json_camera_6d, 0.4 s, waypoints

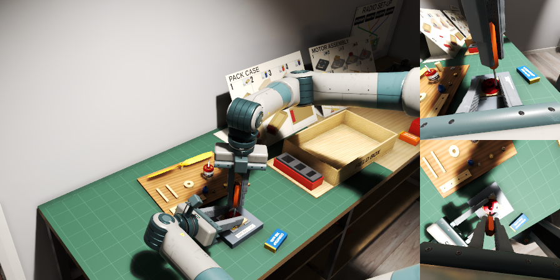R 69 159 1051, -4 84 54, 100 6 -1, 20. L 63 212 1106, 68 -1 73, 66 44 -61, 45. Base. Camera 835, 5 -83 -56
{"right": {"position": [0.069, 0.159, 1.051], "rotation": [0.041, -0.543, 0.839, 0.998, 0.058, -0.012], "gripper": 0.020}, "left": {"position": [0.063, 0.212, 1.106], "rotation": [0.318, -0.896, -0.309, 0.659, 0.443, -0.608], "gripper": 0.045}, "base": [0.000, 0.000, 0.000]}

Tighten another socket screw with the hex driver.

{"right": {"position": [0.070, 0.157, 1.052], "rotation": [0.065, -0.547, 0.835, 0.997, 0.068, -0.033], "gripper": 0.000}, "left": {"position": [0.063, 0.212, 1.107], "rotation": [0.320, -0.898, -0.303, 0.659, 0.441, -0.609], "gripper": 0.045}, "base": [0.000, 0.000, 0.001]}
